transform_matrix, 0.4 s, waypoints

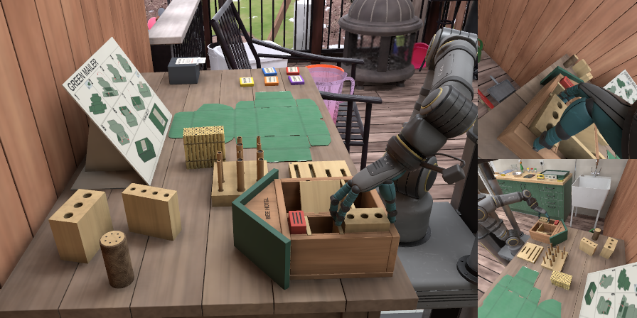R 223 234 945, 1 -1 -100, 100 -1 1, 79, tips 13 -7 104, 18 85 105, 3 85 105. Base. Camera 429 824 1400, 1 -87 -49, -100 1 -3
matrix: 0.010 1.000 0.013 0.223 1.000 -0.010 -0.010 0.234 -0.010 0.013 -1.000 0.945; gripper: 0.079; thumb: 0.013 -0.007 0.104; index: 0.018 0.085 0.105; middle: 0.003 0.085 0.105
base: 0.000 0.000 0.000

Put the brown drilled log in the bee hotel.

matrix: 0.014 1.000 0.015 0.232 1.000 -0.014 -0.002 0.235 -0.002 0.015 -1.000 0.972; gripper: 0.071; thumb: 0.013 -0.002 0.104; index: 0.018 0.080 0.105; middle: 0.003 0.080 0.105
